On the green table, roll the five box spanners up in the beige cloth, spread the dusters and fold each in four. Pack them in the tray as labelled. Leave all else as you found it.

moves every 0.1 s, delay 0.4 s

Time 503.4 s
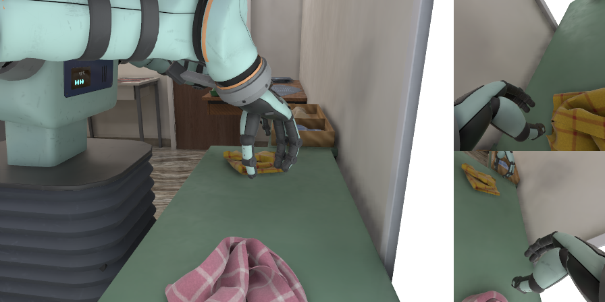C517 R511537360499600500580501560039t513514605i518565605m504565605e436490301 L529552465500600500415500552032t512483604i518439605m503438605e476521542

hold
hold
L499508499501500502500t500499500i500501500m500501500
L500517496502499505500t501496500i500502500
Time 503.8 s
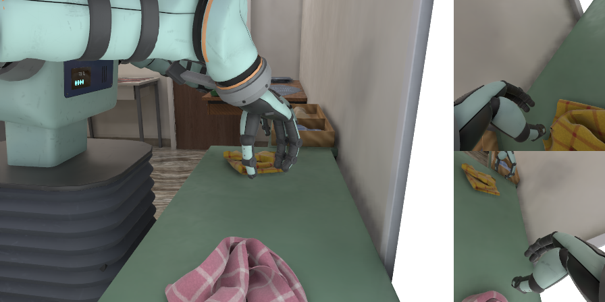C517 R511537360499600500580501560039t513514605i518565605m504565605e436490301 L529550462500600499405500531033t512484604i518438605m503438605e480523537

L501519494502499505500t500498500i500501500m500502500
L501518495502499505500t500497500i500501500
L500515497t501493499i500504500m500503500
L499511500500500501500t500501500i500500501m501500500
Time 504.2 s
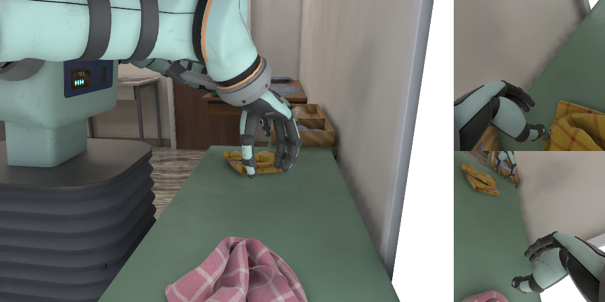C517 R511537360499600500580501560039t513514605i518565605m504565605e436490301 L529555461496600501404496529031t512483604i518439605m503438605e481524535

L498509501i500499500m500499500
L499509501500500501500m500499500
L499510500
L499509500
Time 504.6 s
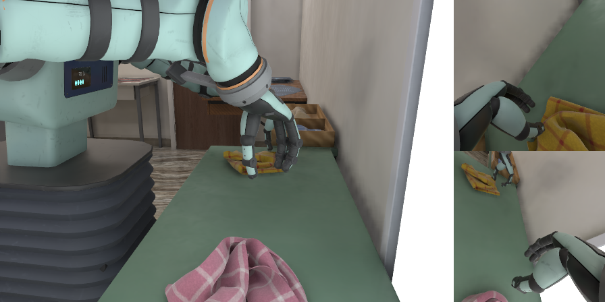C517 R512537360499600500580501560039t513514605i518565605m504565605e436490301 L530561459492600503404491528024t513478604i518441605m503440605e481527533

hold
L499500500
hold
hold
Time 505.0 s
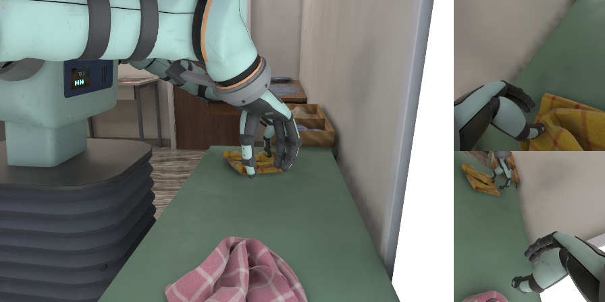C517 R511537360499600500580501560039t513514605i518565605m504565605e436490301 L529566459490599503405490528029t512482604i518439605m503439605e480530532

L498499501500500501500t500498500i500502500m500502500
Lt501497500m500501500
L498498501t500499500i500501500m500502500
L498498501501500501500t500499500m500501500
L497499501t500495499i500503499m500502499
